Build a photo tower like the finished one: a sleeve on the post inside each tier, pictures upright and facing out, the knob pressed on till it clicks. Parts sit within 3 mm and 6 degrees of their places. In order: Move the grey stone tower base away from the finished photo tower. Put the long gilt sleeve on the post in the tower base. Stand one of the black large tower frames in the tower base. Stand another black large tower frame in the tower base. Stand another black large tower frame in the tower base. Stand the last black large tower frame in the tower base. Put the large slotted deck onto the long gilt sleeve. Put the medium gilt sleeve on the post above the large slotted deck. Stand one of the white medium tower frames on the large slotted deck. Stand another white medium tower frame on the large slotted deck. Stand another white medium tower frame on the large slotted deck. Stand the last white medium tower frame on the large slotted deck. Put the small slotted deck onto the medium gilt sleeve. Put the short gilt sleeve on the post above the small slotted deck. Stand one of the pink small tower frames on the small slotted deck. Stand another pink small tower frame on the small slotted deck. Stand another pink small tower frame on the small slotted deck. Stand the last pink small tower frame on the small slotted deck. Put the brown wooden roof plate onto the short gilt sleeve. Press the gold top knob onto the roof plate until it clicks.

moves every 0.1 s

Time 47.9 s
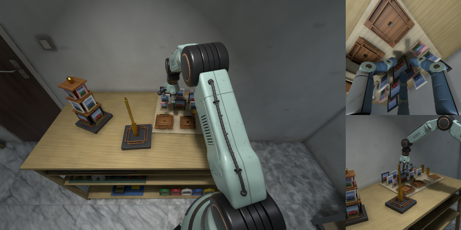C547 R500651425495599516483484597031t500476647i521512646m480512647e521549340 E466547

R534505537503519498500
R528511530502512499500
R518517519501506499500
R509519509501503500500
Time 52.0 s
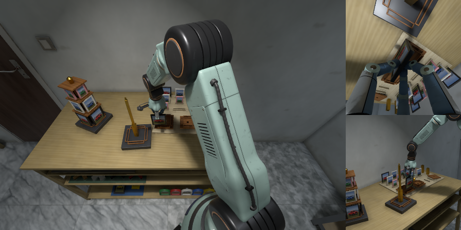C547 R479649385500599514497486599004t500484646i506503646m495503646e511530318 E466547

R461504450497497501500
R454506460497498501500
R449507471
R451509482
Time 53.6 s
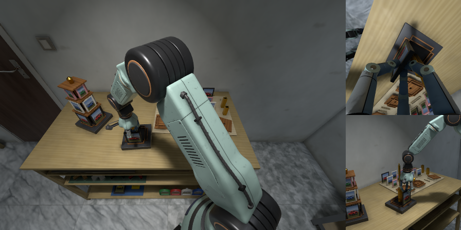C547 R447658364498600507492493599003t500484646i506503646m495503646e495537314 E466547

R501503500
R500505500
R500506500
R500505501501500500500
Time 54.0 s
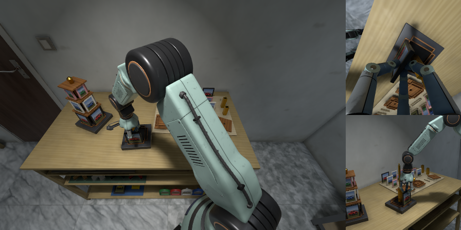C547 R447660364497600506492494599003t500484646i506503646m495503646e494538315 E466547

R500506502503500500500
R499506502503500500500
R499506501502500500500
hold
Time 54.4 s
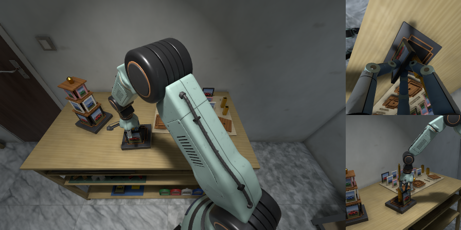C547 R447660365497599509492490599003t500485645i506504646m495504646e494538315 E466547

hold
R500502500
R500499500
R500496500
R500493500
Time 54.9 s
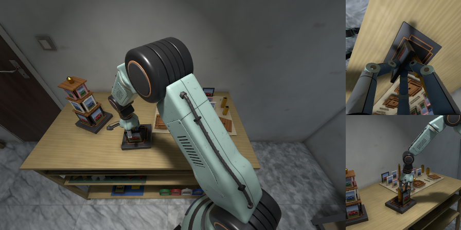C547 R447659365497600509492490599003t500484646i506504646m495504646e495537314 E466547

hold
R500498500
hold
hold
R500499500498500500500
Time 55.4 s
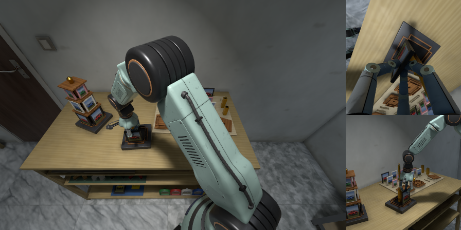C547 R447658365497599509492490599003t500484646i506504646m495504646e495537314 E466547

R500499500496500500500
R500499500495499500500
R500499501495499501500
hold
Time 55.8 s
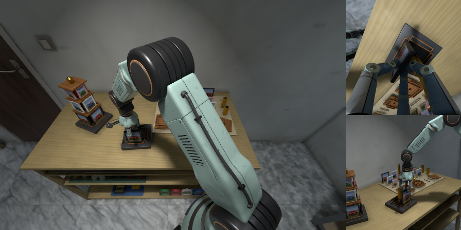C547 R447657365496600503491497600003t500484646i506504646m495504646e495538315 E466547

R500500500499500500500
hold
R500500500499500500500
hold
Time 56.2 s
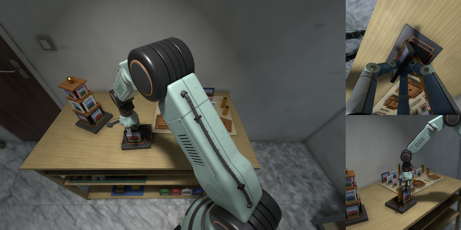C547 R447657365496600502491498600003t500484646i506504646m495504646e495538316 E466547

hold
R500502500501500499500
R500503500
R500504501501501498500
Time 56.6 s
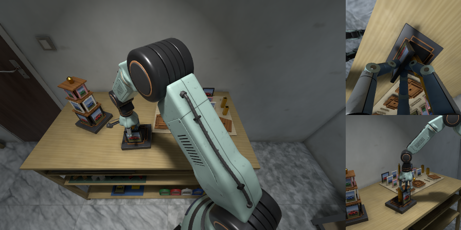C547 R447658365497600503491497600003t500484646i506504646m495504646e495538316 E466547

R500504501501501498500
R500505500501500499500
R500506500
R500507500
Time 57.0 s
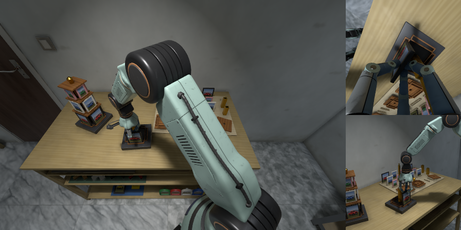C547 R447660365499600504492496600003t500484646i506504646m495504646e494540316 E466547

R500506500
R500504500
hold
hold
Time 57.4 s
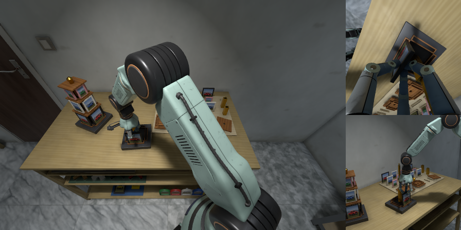C547 R447662365499600504492496600003t500484646i506504646m495504646e493540317 E466547

R500501500t500508497i491494495m510494494
Rt500501500i499500500m501500500
Rt500498500i502501500m498501500
Rt500496500i503502500m496502500
Rt500492499i510505499m488506499
Rt500491500i510505500
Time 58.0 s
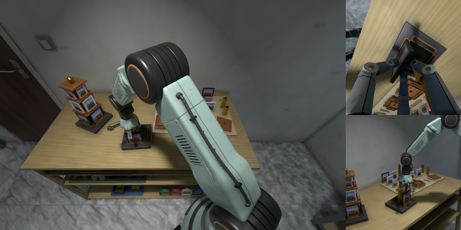C547 R447662365499600504492496600013t500479646i509506646m491506647e493540317 E466547

Rt500496500
Rt500503501
Rt500505500
hold
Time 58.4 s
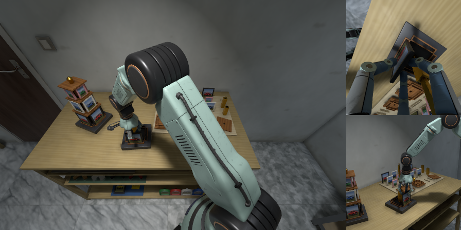C547 R447662365499600504492496600026t500478647i518510646m482511646e493540317 E466547

hold
R500491500
R501481500
R508476500
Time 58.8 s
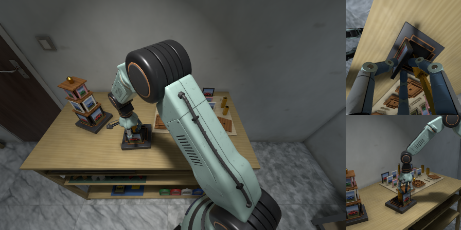C547 R447658365499600504492496600026t500479646i518510646m482511646e494538315 E466547

R518477501
R536483505501501500500
R553492511502501499500
R562499519502501499500
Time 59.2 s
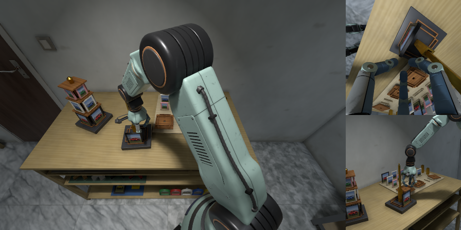C547 R462651368499600506492494600026t500479646i518510646m482511646e504530313 E466547

R561503527503502500500
R557505538504502499500
R551505545505502499500t500497500i503502500m497501500
R545505550506503499500
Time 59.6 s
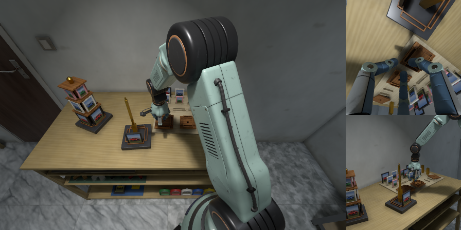C547 R487652383499599511495489599027t500479646i518511646m482511646e514530319 E466547

R543504555507503499500
R539503557508503499500
R538502559508503500500
R537501558506503500500
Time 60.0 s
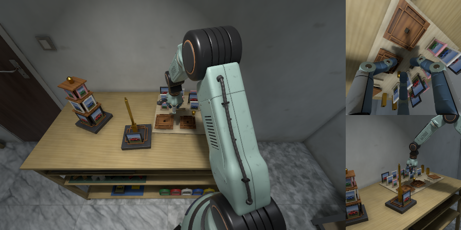C547 R505654408500598521500479598032t500476646i521512646m479512646e522537330 E466547

R537500557505502500500
R538498557505502500500
R540497556
R541497554503501499500
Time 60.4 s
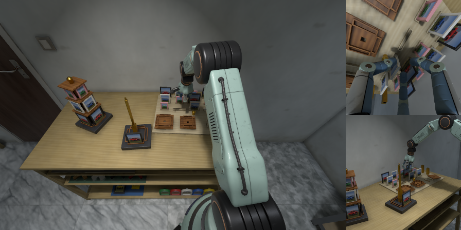C547 R521653432500597526502474597032t500476646i521512646m479512646e530549341 E466547

R541499552
R536502544
R530506536
R519512523
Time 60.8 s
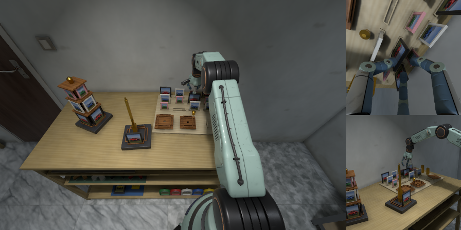C547 R537654452501596527503473596032t500476646i521512646m479512646e538567352 E466547

R510516512
R503512505
R501506501
R500502500
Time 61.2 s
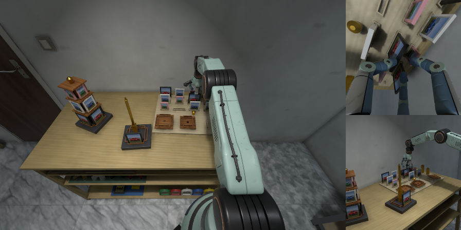C547 R540659455501596527503473596032t500476646i521512646m479512646e540574354 E466547

hold
hold
hold
R499506500t500505500i496497500m504498500
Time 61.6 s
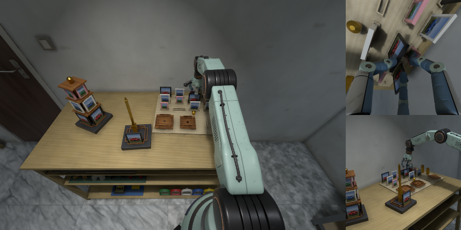C547 R540659455501596528503472596032t500476646i521512646m479512646e540574354 E466547

R499513499
R499517499m504498500
R500516500t500505500i496498500m504498500
R500509500t500505500i496498500m504498500
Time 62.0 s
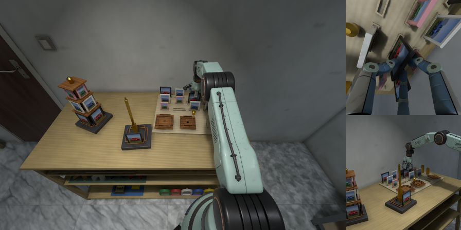C547 R540666455501596528503472596021t500482646i516509647m484510646e539577355 E466547

Ri496498500m504497500
R500500500t500505500i496497500m504497500
Rt500499500i495497500m504497500
Rt500499500i495497500m505497500
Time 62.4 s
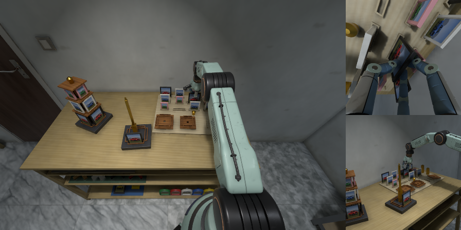C547 R540666455501596528503472596015t500484647i513508647m487508647e539577355 E466547

R500500500i494496499m505496499
R500495500i494496499m505496499
R500489500i494496499m506496499
R500483500i494496499
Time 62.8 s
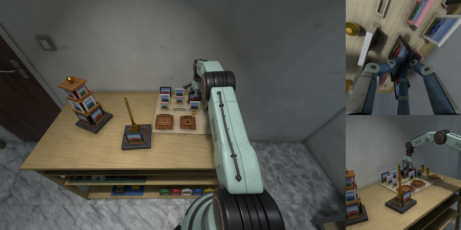C547 R540663455501596528503472596009t500481648i507505648m492505647e539576355 E466547

R500480500m505497499
R500485499t500508496i493495495m507496495
R500493500t500514493i486492489m514492490
R500498500t500518491i481489485m519489486
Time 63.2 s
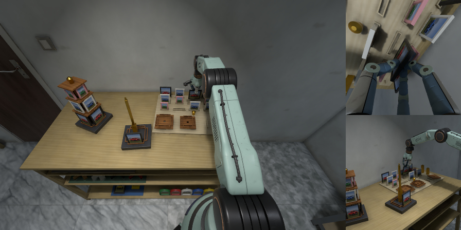C547 R540658455501596528503472596004t500483647i505503646m494504646e539573354 E466547

R500499500m518490487
hold
hold
R500492500
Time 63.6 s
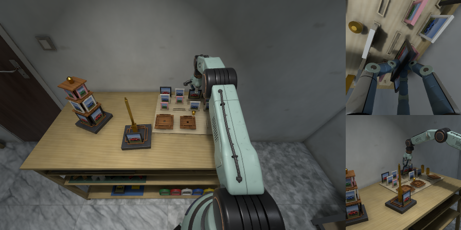C547 R540657455501596528503472596003t500484646i505504646m494504646e539573354 E466547

R498482498500499500500
R489472491499496499500
R478467483498493499500
R465471472498488498500
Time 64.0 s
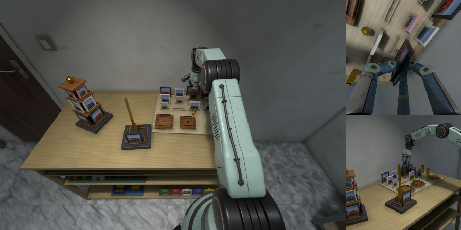C547 R533645450500596526495474596003t500484646i505504646m494504646e537563350 E466547

R456480463497483497500
R451488458496476495500
R452496458495470495500
R455502460494467495500
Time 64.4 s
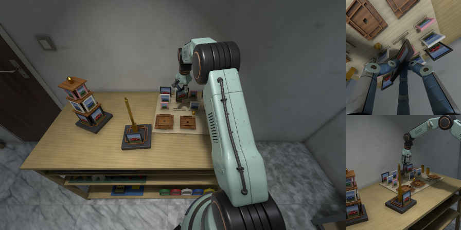C547 R513641431498598521457480588003t500484646i505504646m494504646e528547340 E466547

R459505463494465496500
R463507465495465497500
R464508465495465497500
R463508463495464498500
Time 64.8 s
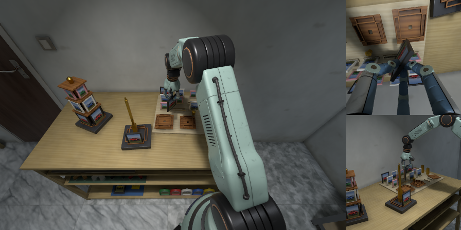C547 R496644415495599511417489555003t500484646i505504646m494504646e521542334 E466547

R462509461496464499500
R458508458497465500500
R456508455497469500500
R455509455497475501500
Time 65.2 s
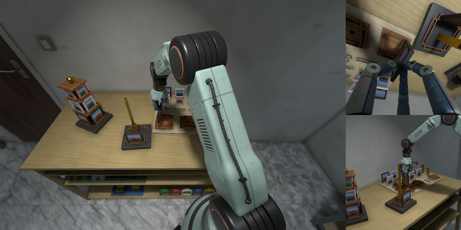C547 R478648396491600504401491509003t500484646i505504646m494504646e514538328 E466547

R455510456498481501500
R460511461498487501500
R468512468499492501500
R479515480499496501500
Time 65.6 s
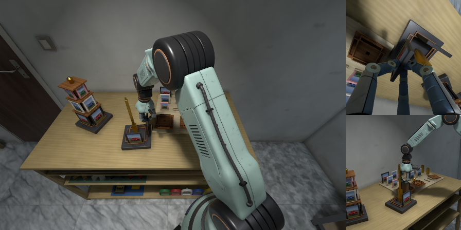C547 R462653380490599500401490491003t500484646i505504646m494504646e506537322 E466547

R489516490
R495512496
R499506499
hold
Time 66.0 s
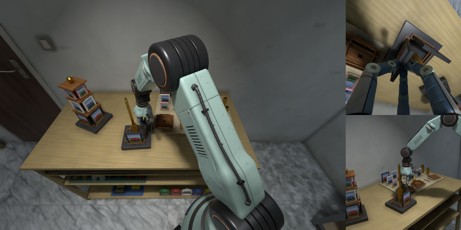C547 R460657378490599499401490491003t500484646i505504646m494504646e503539323 E466547

hold
hold
R501501499
R501502498500499499500
R500504499
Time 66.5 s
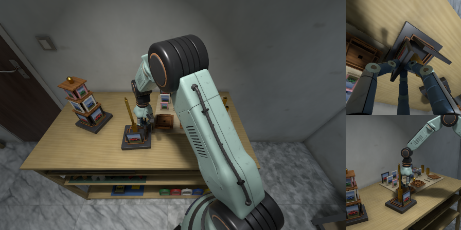C547 R460658378490599499401490491003t500484646i505504646m494504646e503539323 E466547

R500506500
R499506500
R499505500500500501500
R497504500500500503500
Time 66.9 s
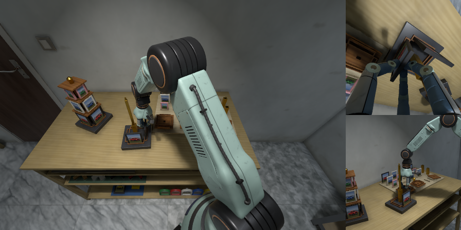C547 R460660378490599499401490490003t500484646i505504646m494504646e503540324 E466547

R497502500500500504500
R498501500
hold
R500500500500500501500
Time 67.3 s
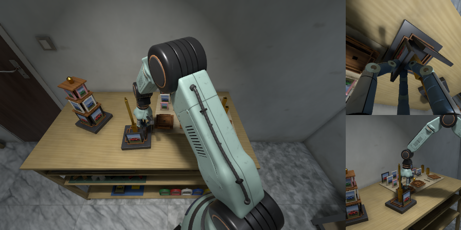C547 R459661378486599499401486490003t500484646i505504646m494504646e503540324 E466547

hold
R500500500
hold
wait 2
R499500499
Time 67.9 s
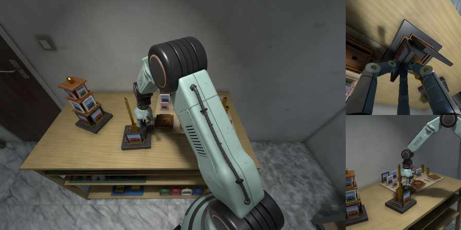C547 R459661378486599499401486490003t500484646i505504646m494504646e503540324 E466547

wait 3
Rt500508496i491494494m509494494
Rt500499500i499500500m501500500
Rt500498500i502501500m498501500
Rt500496500i503502500m497502500
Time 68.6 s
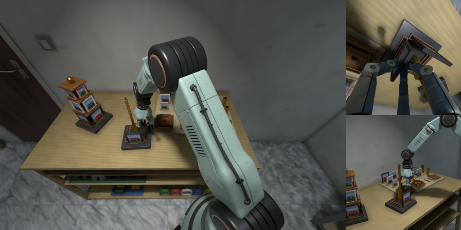C547 R459661378486599499402486490007t500482647i506505647m493505647e503540324 E466547

Rt500492500i511506500m490505500
Rt500492500m490505500
Rt500497500i509504500
Rt500503500
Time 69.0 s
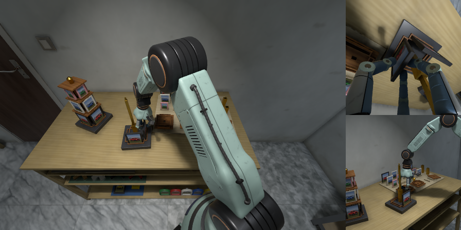C547 R459661378486599499402486490026t500474647i516510647m484509646e503540324 E466547

hold
hold
Rm499500500
hold
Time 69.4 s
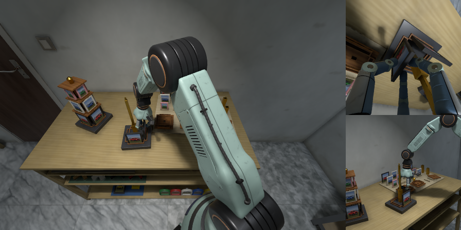C547 R459661378486599499402486490026t500479647i518510646m482510646e503540324 E466547

hold
hold
hold
R501500500
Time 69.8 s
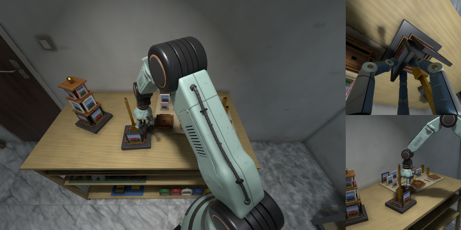C547 R459661378486599499402486490026t500479647i518510646m482510646e503540324 E466547

hold
hold
hold
hold
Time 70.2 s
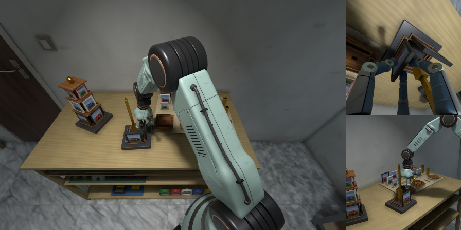C547 R459661378486599499402486490026t500479647i518510646m482510646e503540324 E466547

hold
hold
hold
hold
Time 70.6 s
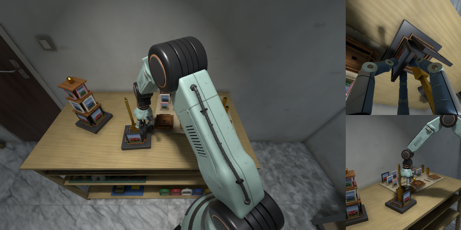C547 R459661378486599499402486490026t500479647i518510646m482510646e503540324 E466547

hold
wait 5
R500499500
R500492500
R501483501
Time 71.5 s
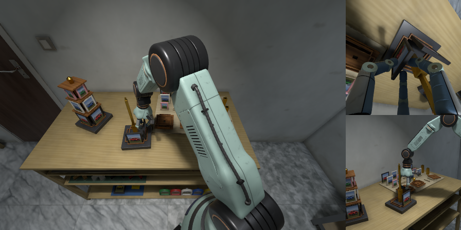C547 R459658378486599499402486490026t500479647i518510646m482510646e504539324 E466547

R505476505500501500500
R513474511500503499500
R528478522501505499500
R541486533501507499500t500497500i503502500m497502500
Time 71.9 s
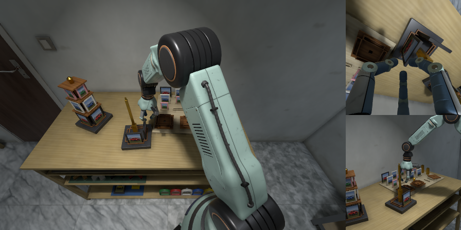C547 R468649385486599501401486496026t500479647i518510646m482510646e509535322 E466547

R548492539502511498500
R551495542503515498500t500498500
R551498542504520497500
R550500541505524497500
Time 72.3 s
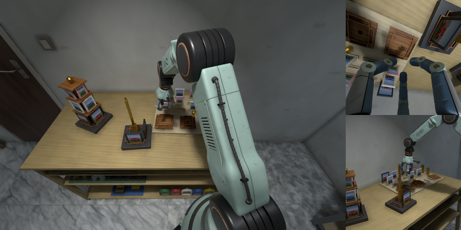C547 R490647404491599508403489521032t500476647i521512646m479512647e518537328 E466547

R549501541507528498500
R550502542509532499500
R548503540510533500500
R546503540511534501500
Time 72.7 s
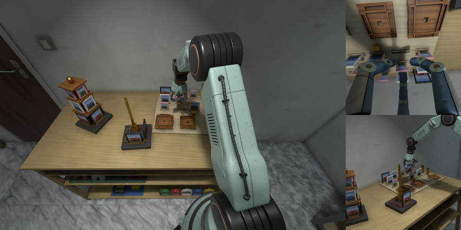C547 R512648422499597523423484562032t500476647i521512646m479512647e525540334 E466547

R546504540512534502500
R546505540513532503500
R547505542513531505500
R549505543513529506500
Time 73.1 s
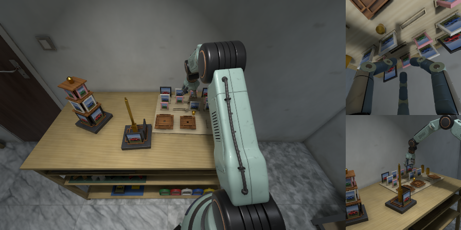C547 R532649441508592538461468586032t500476647i521512646m479512647e532547340 E466547

R549505543511524505500
R550505544510520505500
R548506543509515504500
R548508542507511503500
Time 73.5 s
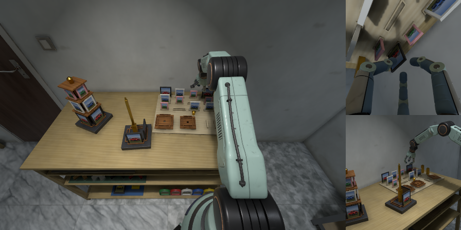C547 R554652460514587547488455588032t500476647i521512646m479512647e541560349 E466547

R541510536505507502500
R532513529504505501500
R520516519
R510517510501501500500
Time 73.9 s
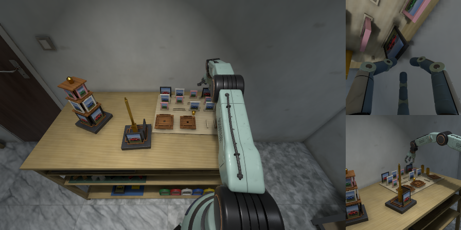C547 R567658470515586549494451587032t500476647i521512646m479512647e549580356 E466547

R504512505
R501506501501500500500
R499502500
hold
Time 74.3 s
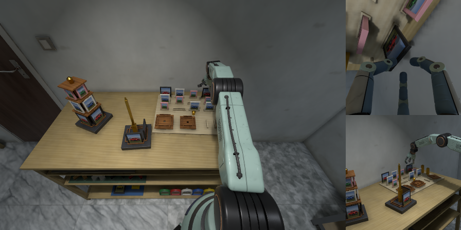C547 R567660471515585550495451587032t500476647i521512646m479512647e549584357 E466547

hold
hold
R500507500t500505500i496497500m504498500
R501515501500501500500
